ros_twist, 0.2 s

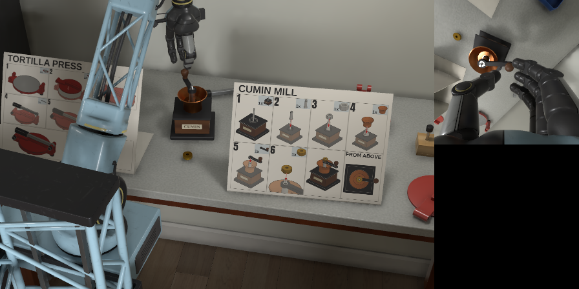R 759 41 210, -2 -2 -100, 80 59 -3, 28, tips 0 -24 176, 30 19 177, 0 27 179, -30 19 177. Camera -782 -582 1237, 73 25 -63, 32 -95 0

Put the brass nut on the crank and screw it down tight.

twist: {linear: {x: -0.014, y: -0.006, z: 0.228}, angular: {x: 0.00, y: -0.01, z: 0.13}}
gripper: {position: 0.046}
thumb: {thumb_x: 0.000, thumb_y: -0.039, thumb_z: 0.000}
index: {index_x: 0.000, index_y: 0.041, index_z: 0.001}
middle: {middle_x: 0.000, middle_y: 0.026, middle_z: -0.005}
ring: {ring_x: 0.000, ring_y: 0.040, ring_z: 0.003}
